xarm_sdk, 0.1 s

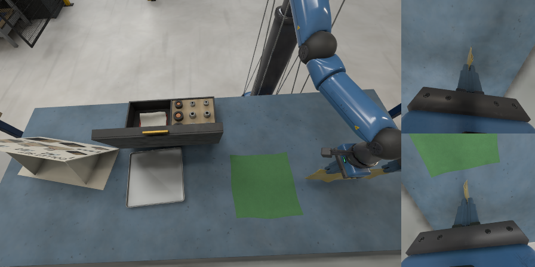R 681 -93 155, -1 0 -100, -100 7 1, 2. L 694 102 155, -1 0 -100, 100 -6 -1, 2. Base. Camera 822 -533 788, -46 0 -89, 8 100 -4
right.set_servo_cartesian([680.6, -92.8, 154.9, 179.6, 0.0, -93.8])
right.set_gripper_position(21)
left.set_servo_cartesian([693.5, 102.2, 155.4, -179.7, -0.1, 86.7])
left.set_gripper_position(21)
base.move(0.0, 0.0, 0.0)

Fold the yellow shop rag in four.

right.set_servo_cartesian([680.4, -93.1, 155.6, 179.6, 0.0, -93.8])
right.set_gripper_position(7)
left.set_servo_cartesian([693.4, 102.1, 156.0, -179.6, -0.1, 86.7])
left.set_gripper_position(16)
base.move(-0.1, 0.1, 0.0)
